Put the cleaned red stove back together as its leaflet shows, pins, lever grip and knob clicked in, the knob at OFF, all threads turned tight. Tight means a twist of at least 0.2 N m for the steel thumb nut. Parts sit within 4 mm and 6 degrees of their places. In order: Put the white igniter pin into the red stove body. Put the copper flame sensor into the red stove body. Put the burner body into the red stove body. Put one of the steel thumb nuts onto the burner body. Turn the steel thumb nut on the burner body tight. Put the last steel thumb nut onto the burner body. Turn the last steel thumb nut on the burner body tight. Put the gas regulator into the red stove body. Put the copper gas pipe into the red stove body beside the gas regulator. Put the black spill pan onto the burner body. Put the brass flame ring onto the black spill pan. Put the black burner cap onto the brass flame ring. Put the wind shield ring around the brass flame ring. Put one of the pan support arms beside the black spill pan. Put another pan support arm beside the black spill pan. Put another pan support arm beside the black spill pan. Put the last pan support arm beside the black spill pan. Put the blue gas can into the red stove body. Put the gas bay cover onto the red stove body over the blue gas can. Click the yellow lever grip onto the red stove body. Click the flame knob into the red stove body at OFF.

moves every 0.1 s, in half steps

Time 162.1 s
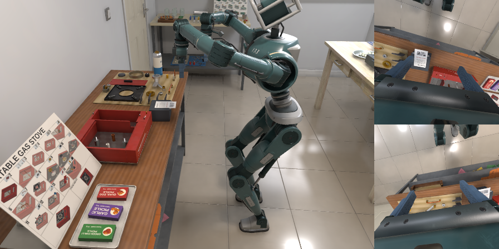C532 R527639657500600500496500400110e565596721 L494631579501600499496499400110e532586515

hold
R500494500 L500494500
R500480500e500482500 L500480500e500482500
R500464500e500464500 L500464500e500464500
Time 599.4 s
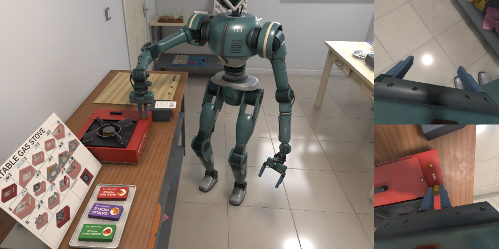C532 R447679556501600499600499492015e449621632 L614790557458584466438501579110e634675607

R500526500
R500528502
R498528501
hold
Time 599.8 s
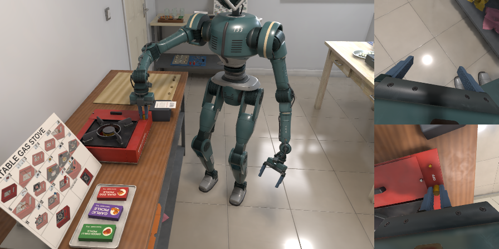C532 R447681556501600499600499492015e450622631 L614789557458584466438501579110e634675607

hold
R500512502502500500500
R500498502
R500496502
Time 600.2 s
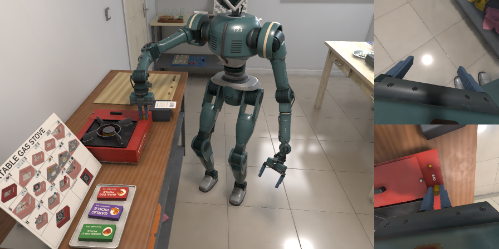C532 R447681556501600499600499492015e449622632 L614790557458584466438501579110e634675607

R500494502
hold
hold
R500494502500500500510
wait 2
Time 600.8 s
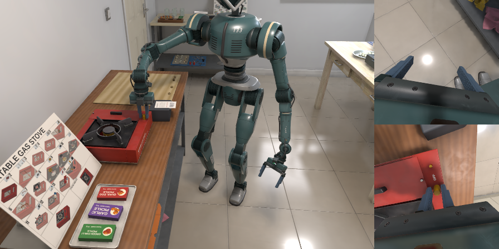C532 R447680556501600499600499492025e449622632 L614790557458584466438501579110e634675607

hold
hold
hold
R500480498
R499464504
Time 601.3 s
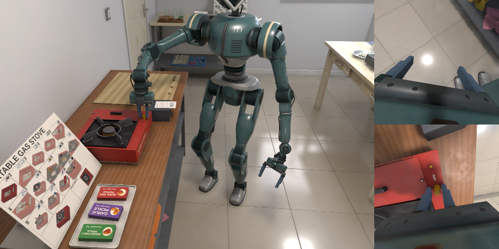C532 R447679556501600499600499492025e449621632 L614790557458584466438501579110e634675607

R495466530500506500500
R490484564500514500500
R486500589500520500500e456498586
R485506601500524500526
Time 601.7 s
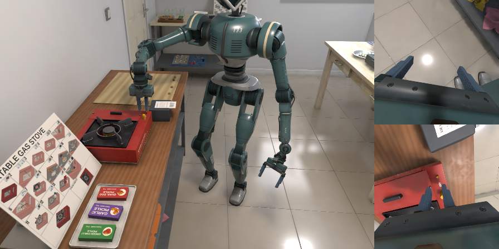C532 R445674567500600499599500484025e442620643 L614790557458584466438501579110e634675607

R486510608502524499500
R485510610500524498500
R486510608500524498500
R486508608500524500500
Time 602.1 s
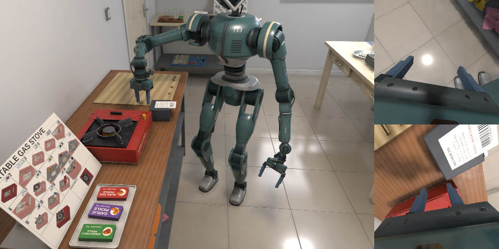C532 R441676590500600499594499466051e437620666 L614790557458584466438501579110e634675607

R486510608502524500500
R484510607502524500500
R484510605500524498500
R486508606500524498500
